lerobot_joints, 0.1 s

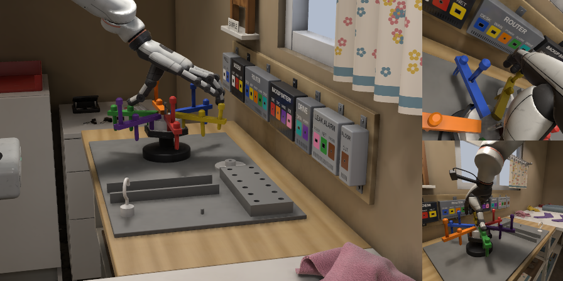R joints -11 0 123 -52 34 55, 598 42 137, 3 -3 -100, 94 -34 4, 136, tips 22 -53 149, 30 184 148, 6 185 148, -18 191 138, -45 180 115. Torso joints 443. Base. Camera 243 -1760 583, 23 93 -28, 97 -24 0
{"j1.pos": -10.5, "j2.pos": 0.4, "j3.pos": 123.0, "j4.pos": -51.8, "j5.pos": 33.5, "j6.pos": 55.3, "grip.pos": 100, "thumb_x.pos": 21.8, "thumb_y.pos": -53.1, "thumb_z.pos": 148.6, "index_x.pos": 29.5, "index_y.pos": 184.2, "index_z.pos": 147.7, "middle_x.pos": 5.7, "middle_y.pos": 184.9, "middle_z.pos": 148.3, "ring_x.pos": -17.6, "ring_y.pos": 191.4, "ring_z.pos": 138.3, "little_x.pos": -44.9, "little_y.pos": 179.8, "little_z.pos": 115.1, "t1.pos": 443.0, "forward.pos": 0.0, "left.pos": 0.0, "turn_left.pos": 0.0}

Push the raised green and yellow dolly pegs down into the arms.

{"j1.pos": -8.8, "j2.pos": 2.5, "j3.pos": 122.1, "j4.pos": -43.9, "j5.pos": 32.7, "j6.pos": 48.8, "grip.pos": 100, "thumb_x.pos": 21.0, "thumb_y.pos": -52.5, "thumb_z.pos": 148.5, "index_x.pos": 29.4, "index_y.pos": 184.3, "index_z.pos": 147.6, "middle_x.pos": 5.7, "middle_y.pos": 185.4, "middle_z.pos": 148.9, "ring_x.pos": -18.5, "ring_y.pos": 179.2, "ring_z.pos": 147.6, "little_x.pos": -44.8, "little_y.pos": 179.8, "little_z.pos": 115.0, "t1.pos": 442.1, "forward.pos": 0.0, "left.pos": 0.0, "turn_left.pos": 0.0}
